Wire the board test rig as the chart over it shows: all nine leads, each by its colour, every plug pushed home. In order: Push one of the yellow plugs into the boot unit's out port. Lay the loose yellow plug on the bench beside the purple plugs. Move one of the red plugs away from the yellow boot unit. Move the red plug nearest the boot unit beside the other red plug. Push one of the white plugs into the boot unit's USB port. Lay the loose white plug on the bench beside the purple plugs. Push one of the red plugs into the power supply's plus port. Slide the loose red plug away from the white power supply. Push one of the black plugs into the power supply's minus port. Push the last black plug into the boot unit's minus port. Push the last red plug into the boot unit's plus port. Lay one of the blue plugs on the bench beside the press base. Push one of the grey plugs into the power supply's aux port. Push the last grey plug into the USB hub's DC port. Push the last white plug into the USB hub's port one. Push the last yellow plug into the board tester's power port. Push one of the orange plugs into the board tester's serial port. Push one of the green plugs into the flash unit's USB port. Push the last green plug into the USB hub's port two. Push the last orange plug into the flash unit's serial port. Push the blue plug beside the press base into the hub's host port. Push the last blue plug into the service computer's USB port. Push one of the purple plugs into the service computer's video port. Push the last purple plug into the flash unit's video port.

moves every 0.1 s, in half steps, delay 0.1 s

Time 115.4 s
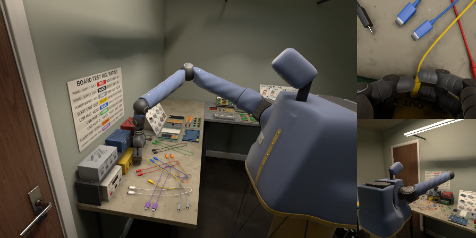C523 R446678507498600500502500400004t500486659i515511660m485513661e522546573

R500496498t500494500i500507500
R500498498t500497500i500503500
Rm500501501
R502496499t500501500i500499500
R507484498
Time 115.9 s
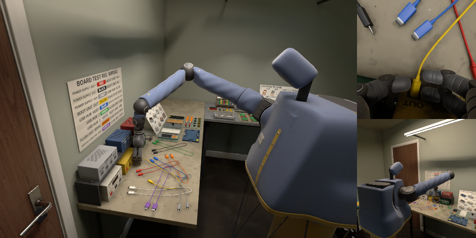C523 R445678507498600500502500400017t500480658i515519660m485519660e522546573

R511472497500502500500m500499500e507488504
R524462494499518498500e511484507
R533460494499532496500
R522472495500524498500
hold
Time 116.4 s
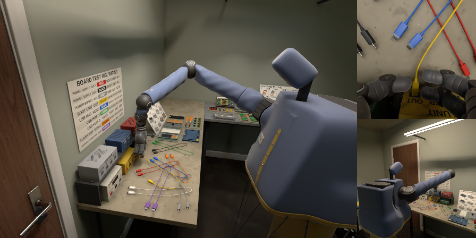C523 R451670506499600500487500401015t500481658i515518660m485518660e525542575

R503498497
hold
R505496495
R520490478500504500500
R537486458500508500500
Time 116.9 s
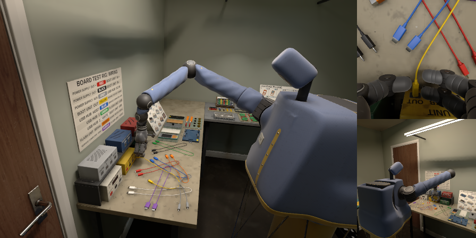C523 R452670506499600500485500401015t500481658i515518660m485518660e525542575

R542488430500514500500
R541494409500520498500e472502464
R539498401500526498500e466502454
R540496399500530500500e467504452
R541498401498530500500e467510452
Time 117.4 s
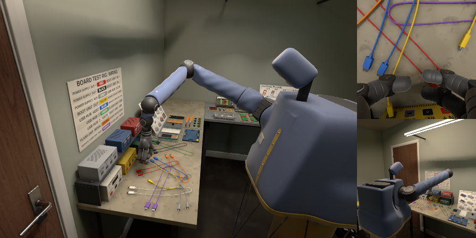C523 R463669484500600501466500406015t500481658i515518660m485518660e520541568

R541500403498528500500e465514450
R535508410498524500500e465518450
R530516421499518498500
R524518436498512500500
R520518453500508500500
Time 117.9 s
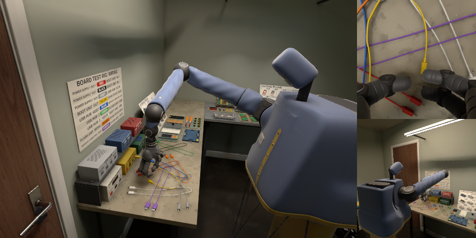C523 R472671460500600500446500416015t500481658i515518660m485518660e511543554

R512508476500504500500
R504500493
R502498499
hold
hold
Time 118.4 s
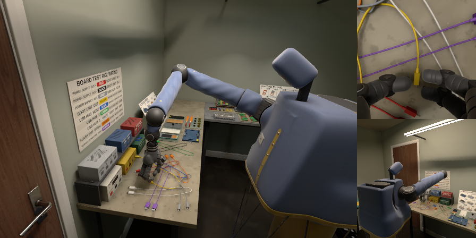C523 R474673455500600500443500418015t500481658i515518660m485518660e508546549

hold
R500498498
R499500498
hold
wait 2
R502510499500502500500
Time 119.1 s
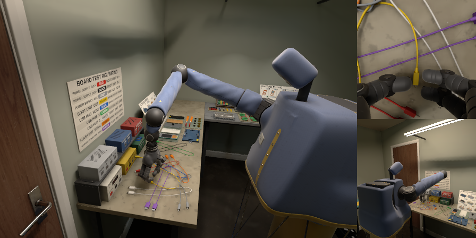C523 R473674455500600500443500418015t500481658i515518660m485518660e508546549

R502526499500504500500
R500530498
R500526498e495514497
R502522499
R502518499
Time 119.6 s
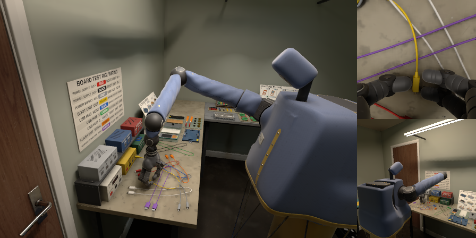C523 R473681455500600500442500419015t500481658i515518660m485518660e506550549

R502516499
R502512499
R502506499
hold
hold
R503496497
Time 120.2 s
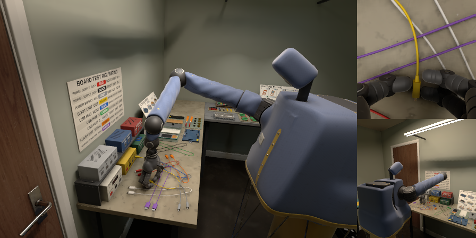C523 R473684455500600500442500418015t500481658i515518660m485518660e505553548

R503494497t500503501i500496501m500496501
Rt500504500m500495500
Rt500504500i500495500m500495500
Rt500499500i500494500m500499500
R500496498i500494500
Rt500502498i500498498m500497498
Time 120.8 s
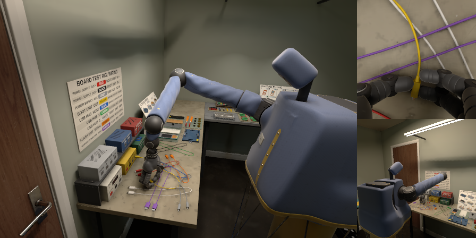C523 R474684455500600500442500418008t500484659i515513661m485514661e505552548

Rt500511494i500494495m500491495
Rt500517491i500490493m500486493
Rt500517490i500488492m500486492
Ri500488493
R502496499i500487493m500485493
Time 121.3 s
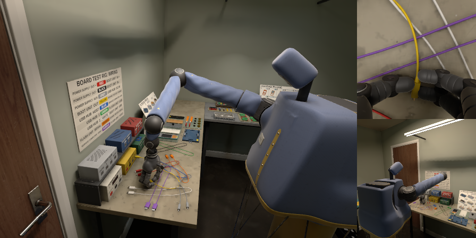C523 R473684455500600500442500419004t500486657i515511659m485513660e505552548

R502488499
R502480499
R502474499
R502470499
R502468499
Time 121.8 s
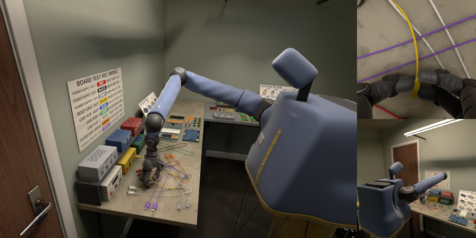C523 R474680455500600500442500418004t500486658i515511659m485513660e506550549

R500470498
R500480498
hold
hold
R509496471500476500500e492492475
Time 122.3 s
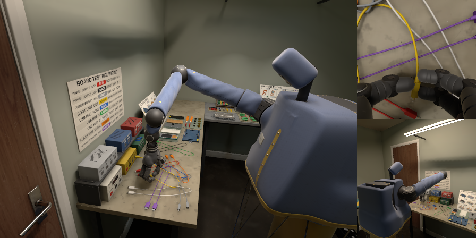C523 R474675455500600500442500418004t500486658i515511659m485513660e507547550

R518496445500452500500e485484455
R520496437500442500500e484486450
R518496445500438500500e486488455
R516496452500436500500e488488456
R517496457500436500500e491488463
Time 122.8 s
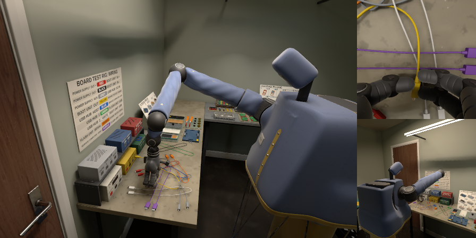C523 R477674443500600500481500402004t500486658i515511659m485513660e504543538

R521498458500436502500e493488463
R522500460500436502500e493488463
R526500461500436500500e494486466
R528500464500436500500
R532502463500434500500
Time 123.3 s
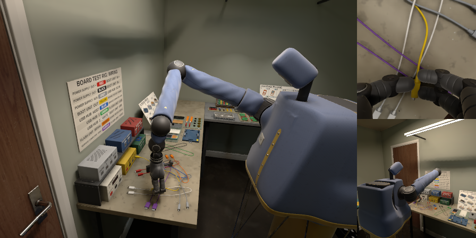C523 R482675432500600500542500409004t500486658i515511659m485513660e502538527

R534502465500436500500
R536504462500436500500e496488460
R539506458500438500500e496486458
R540516456500448500500e493500455
R537526460500462500500
